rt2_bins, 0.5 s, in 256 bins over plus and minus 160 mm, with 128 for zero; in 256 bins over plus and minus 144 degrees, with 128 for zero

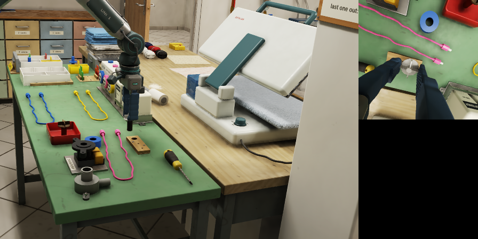R 637 -6 108, 1 0 -100, 7 100 0, 40. Base. Camera 75 -1369 640, 46 82 -35, 88 -46 8

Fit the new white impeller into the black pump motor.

0 33 76 149 128 128 128 170 128 128 128
